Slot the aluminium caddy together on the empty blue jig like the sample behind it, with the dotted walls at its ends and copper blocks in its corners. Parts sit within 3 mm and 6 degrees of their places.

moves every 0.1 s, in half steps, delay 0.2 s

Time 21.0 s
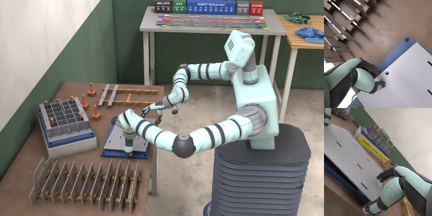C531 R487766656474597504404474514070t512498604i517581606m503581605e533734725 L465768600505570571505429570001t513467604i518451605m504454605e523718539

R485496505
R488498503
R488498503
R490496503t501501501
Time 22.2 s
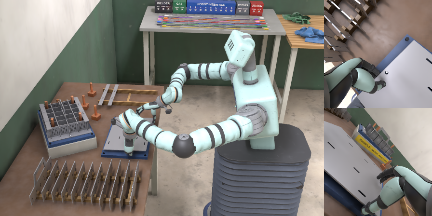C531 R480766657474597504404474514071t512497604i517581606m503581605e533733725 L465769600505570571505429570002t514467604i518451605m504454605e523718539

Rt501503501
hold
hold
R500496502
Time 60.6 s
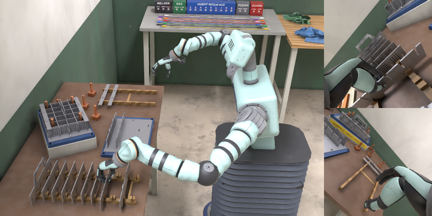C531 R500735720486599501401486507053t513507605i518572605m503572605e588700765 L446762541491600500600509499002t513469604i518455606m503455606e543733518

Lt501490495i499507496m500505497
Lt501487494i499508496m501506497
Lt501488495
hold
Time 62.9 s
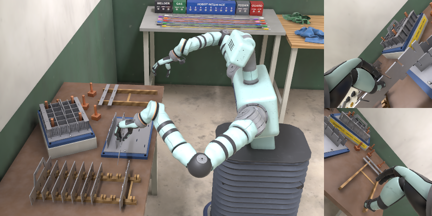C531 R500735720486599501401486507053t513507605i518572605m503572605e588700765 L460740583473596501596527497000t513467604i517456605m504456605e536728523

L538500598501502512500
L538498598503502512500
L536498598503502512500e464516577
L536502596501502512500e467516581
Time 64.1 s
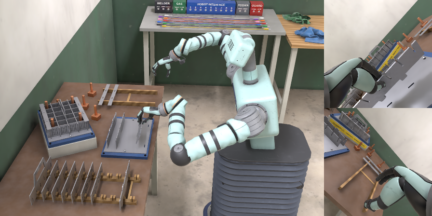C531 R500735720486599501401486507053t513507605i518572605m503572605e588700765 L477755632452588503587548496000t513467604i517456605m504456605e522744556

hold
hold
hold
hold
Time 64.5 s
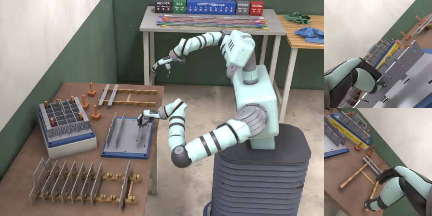C531 R500735720486599501401486507053t513507605i518572605m503572605e588700765 L477758632452588503588548496000t513467604i517456605m504456605e523745556

hold
L500496496
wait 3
L502500498498502504500
L502502498495504506500
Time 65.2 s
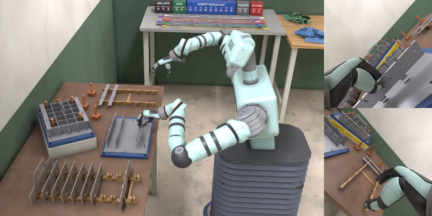C531 R500735720486599501401486507053t513507605i518572605m503572605e588700765 L477758631452588503588548496000t513467604i517456605m504456605e523745555

L502502498495504506500
L502500498497502506500
hold
L502498498500500502500
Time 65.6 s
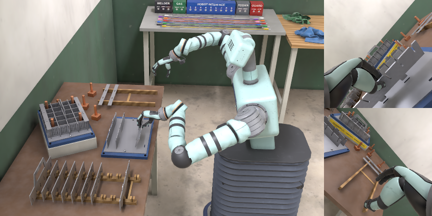C531 R500735720486599501401486507053t513507605i518572605m503572605e588700765 L477758631449586502586551493000t513467604i517456605m504456605e523744555

hold
hold
L502496498
hold
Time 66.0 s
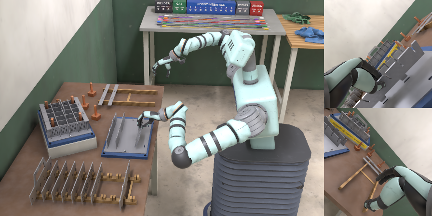C531 R500735720486599501401486507053t513507605i518572605m503572605e588700765 L476759631448585501585552492000t513467604i517456605m504456605e523745555

hold
L502498498
L504502498
L506502499
L506500499
L506500499
L506500497
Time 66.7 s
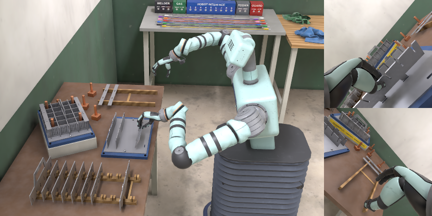C531 R500735720486599501401486507053t513507605i518572605m503572605e588700765 L477760632448585501585552492000t513467604i517456605m504456605e523745555

L508498497
L506498497500500498500
L496496500497500486500
L484492500497500472500e487474509
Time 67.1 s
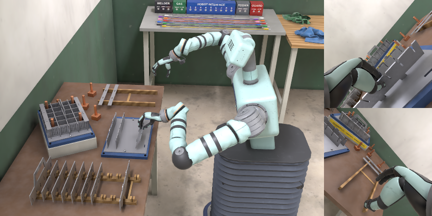C531 R500735720486599501401486507053t513507605i518572605m503572605e588700765 L478760631448585501585552492000t513467604i517456605m504456605e523746555

L480492500498500466500e485468510
L480494498498500464500
L478494500498500464500
L478494500498500466500
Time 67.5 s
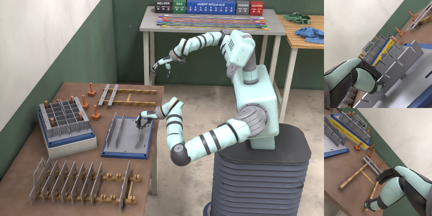C531 R500735720486599501401486507053t513507605i518572605m503572605e588700765 L475760632464593500593536491000t513467604i517456605m504456605e521742556

L488496499500500480500
L500496498501500494500
hold
L502494498
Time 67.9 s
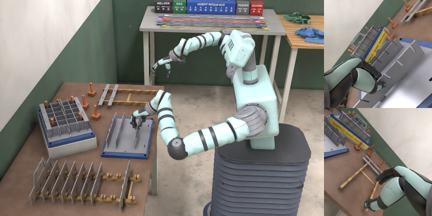C531 R500735720486599501401486507053t513507605i518572605m503572605e588700765 L472760632486599498599513491000t513467604i517456605m504456605e519738560

hold
L502500498
L502504498
L502506498
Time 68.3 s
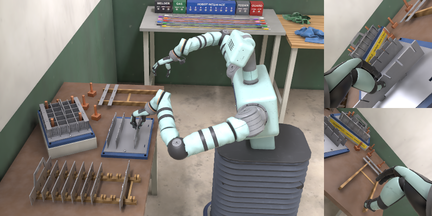C531 R500735720486599501401486507053t513507605i518572605m503572605e588700765 L472760632487599498599513491000t513467604i517456605m504456605e519738560

L502506498
hold
L502496498t501491497i500505499m500503499
Lt500497499i500502500m500501500
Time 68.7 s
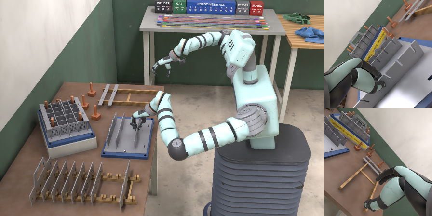C531 R500735720486599501401486507053t513507605i518572605m503572605e588700765 L472762632487599498599513491000t513467604i517456605m504456605e519739560

Lt500501500i500500499m500499500
Lt500501500i500499499
Lt500502500i500498500m500498500
Lt500502500i500497500m500497500
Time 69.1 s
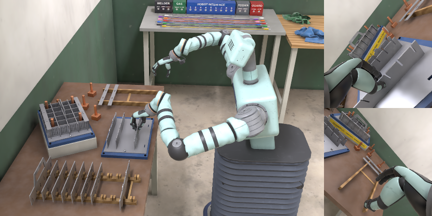C531 R500735720486599501401486507053t513507605i518572605m503572605e588700765 L472762632486599498599513491001t513469604i518455605m503455606e519739560

Lt500505500i500494500m500494500
Lt500504500m500494500
hold
Li500498501
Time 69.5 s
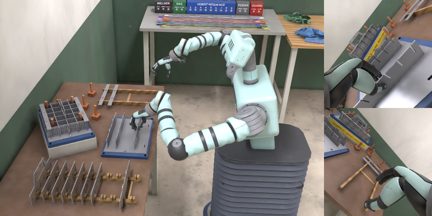C531 R500735720486599501401486507053t513507605i518572605m503572605e588700765 L472762632486599498599513491009t513472604i518451605m503451605e519739560

hold
Li500499500
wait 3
L502480496
L502458496
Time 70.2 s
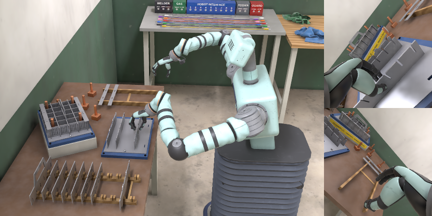C531 R500735720486599501401486507053t513507605i518572605m503572605e588700765 L472762632486599498599513491014t513474604i518447605m503448606e519739560

L503438492500500498500
L502428480
L498448445
L495474413502498498500
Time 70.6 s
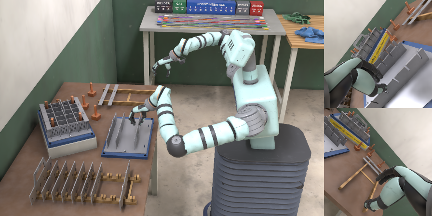C531 R500735720486599501401486507053t513507605i518572605m503572605e588700765 L472752631487599498599513491014t513474604i518447605m503448606e518735560

L495490397
L493496395500498498500
L495498397500498498500
L494496399500498498500
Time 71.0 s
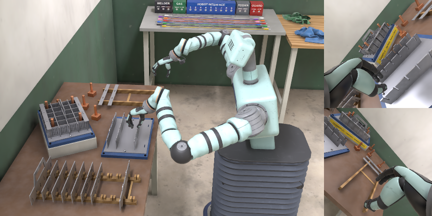C531 R500735720486599501401486507053t513507605i518572605m503572605e588700765 L470747612488599499599512492014t513474604i518447605m503448606e522731546

L492496399500496498500
L493498397
L495498397500498498500
L495498397500496498500
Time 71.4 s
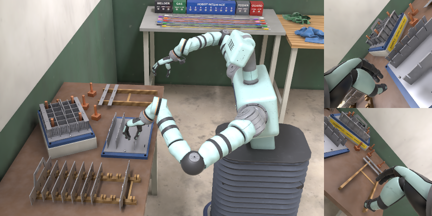C531 R500735720486599501401486507053t513507605i518572605m503572605e588700765 L469747590489599500599511494014t513474604i518447605m503448606e531731529

L495498397
L495496397500498498500
L494496399502498498500
L492498399
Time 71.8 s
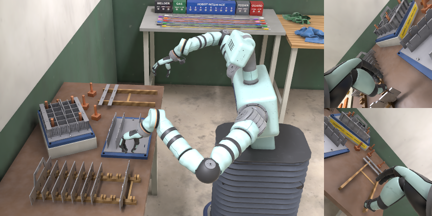C531 R500735720486599501401486507053t513507605i518572605m503572605e588700765 L467748567490600500599510495014t513474604i518447605m503448606e543729516

L494500403500496500500
L495504413e530504483
L498516443e517512492
L501524474
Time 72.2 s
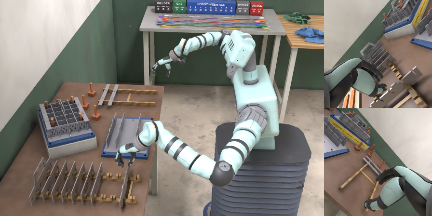C531 R500735720486599501401486507053t513507605i518572605m503572605e588700765 L465748546491600501600509497014t513474604i518447605m503448606e554726508

L501516490
hold
L502496500500500498500
hold
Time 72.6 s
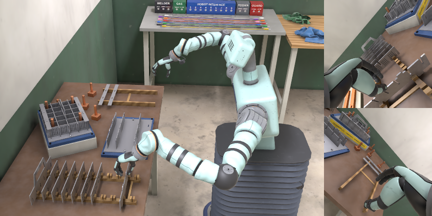C531 R500735720486599501401486507053t513507605i518572605m503572605e588700765 L465752540491600501600509498014t513474604i518447605m503448606e557728507

hold
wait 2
L504498502
L504498504
hold
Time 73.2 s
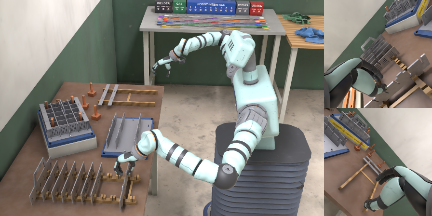C531 R500735720486599501401486507053t513507605i518572605m503572605e588700765 L465752540492600501600508498014t513474604i518447605m503448606e557727507

hold
hold
L502512498498498502500
L500526496
L500532496
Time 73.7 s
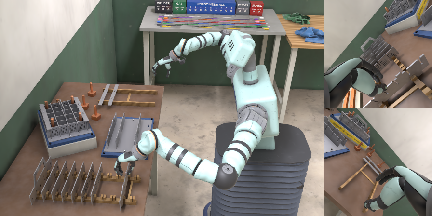C531 R500735720486599501401486507053t513507605i518572605m503572605e588700765 L465752540492600501600508498014t513474604i518447605m503448606e557728507

L502532498
L502528498
L502520500
L504510500
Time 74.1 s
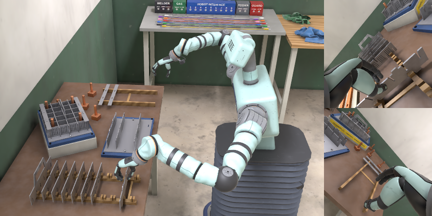C531 R500735720486599501401486507053t513507605i518572605m503572605e588700765 L465759540492600500600508498014t513474604i518447605m503448606e558731507

hold
hold
Lt500499501i500502500m500503500
Lt500497501i500504500m500506500
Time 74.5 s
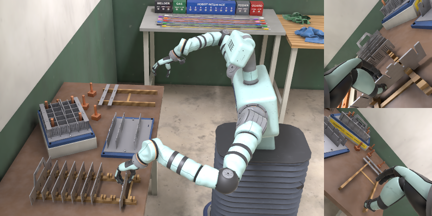C531 R500735720486599501401486507053t513507605i518572605m503572605e588700765 L465762539491600500600509498014t513474604i518447605m503448606e558732507

Lt500496500i500504500
Lt500494500i500505500m500506500
Lt500495500i500505500m500506500
L502498500t500495500i500505500m500501499
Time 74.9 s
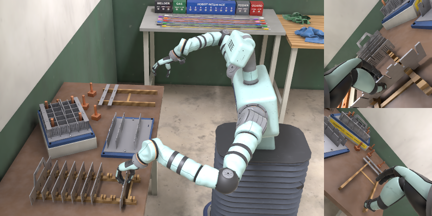C531 R500735720486599501401486507053t513507605i518572605m503572605e588700765 L465762539491600500600509498007t513471605i518451605m503453606e558732507

L502498500t500496500i500505500
Lt500495498i500502499m500504498
Lt501490496i499505497m500507498
Lt502486494i499508495m501508497
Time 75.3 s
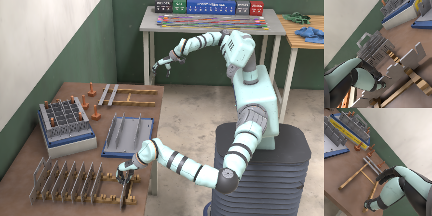C531 R500735720486599501401486507053t513507605i518572605m503572605e588700765 L465762540491600500600509498001t513468605i518455606m503454605e558732507

hold
L502494500
L502478500t501487495m500506497
L502458500
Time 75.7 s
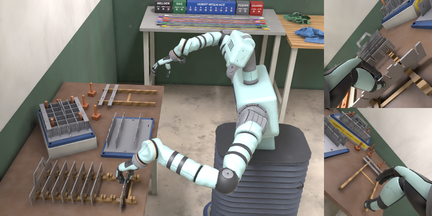C531 R500735720486599501401486507053t513507605i518572605m503572605e588700765 L465763539491600500600509498000t513467604i518456605m504455606e558733507

L504434500
L504416502500500502500
L506412519
L512422537502500504500
